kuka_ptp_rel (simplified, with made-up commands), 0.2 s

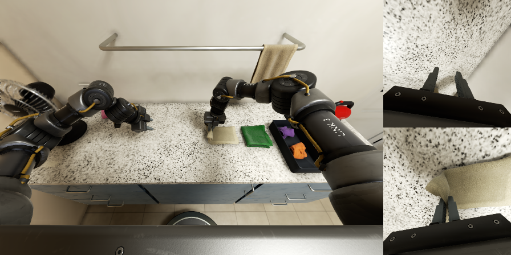R joints 89 9 -116 65 -60 13 -32, 616 -113 323, 0 12 -99, 3 -99 -12, 8. L joints 65 41 -59 112 -84 -31 63, 568 216 417, 44 -23 -87, 90 12 43, 40. Torso joints 813. Base. Head 0 50. Camera 128 0 917, 64 0 -77, 0 -100 0

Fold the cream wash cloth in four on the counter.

R: PTP_REL {A1 0.55, A2 3.94, A3 0.82, A4 2.28, A5 1.46, A6 1.48, A7 -1.46}
R: GRIP(5.1)
L: PTP_REL {A1 -0.11, A2 -0.02, A3 -0.01, A4 -0.16, A5 0.14, A6 -0.07, A7 -0.21}
